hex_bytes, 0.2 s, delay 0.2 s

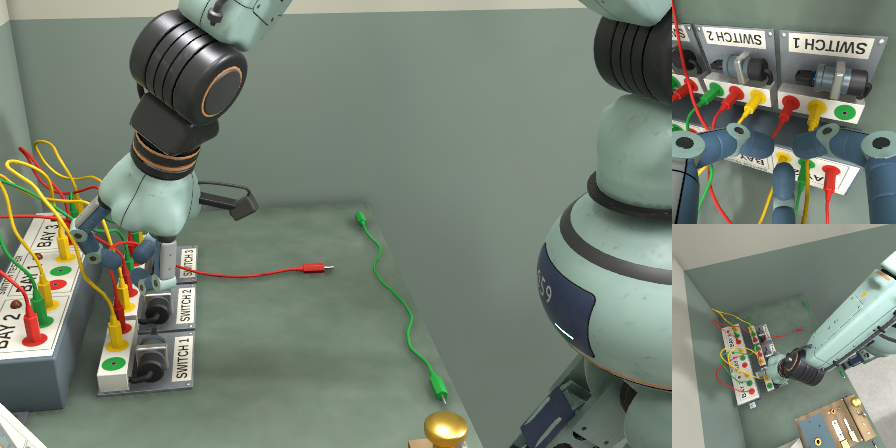R -213 374 692, -36 90 25, -36 11 -93, 18, tips 0 -17 133, 14 8 133, -15 9 133. Base. Camera 483, 0 42 91, 100 0 0

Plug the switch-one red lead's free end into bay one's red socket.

8237CB5DD800800800E12800800800800800800800800800800800800
